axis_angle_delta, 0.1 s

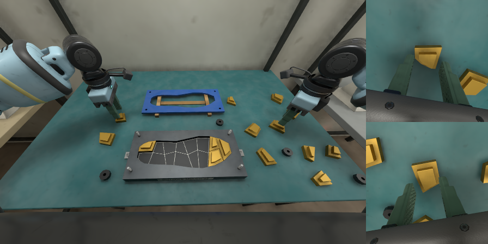R 491 -367 54, -1 -1 -100, 69 -72 0, 35. L 535 253 47, -1 0 -100, -99 -16 1, 37. Base. Head 0 52. Camera 210 0 390, 62 0 -78, 0 -100 0

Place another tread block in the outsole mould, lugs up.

right position: 0.0 0.0 0.0
left position: 0.0 0.0 -1.2; rotation: -0.99 -0.07 0.12 0.2
base: 0.0 0.0 0.0
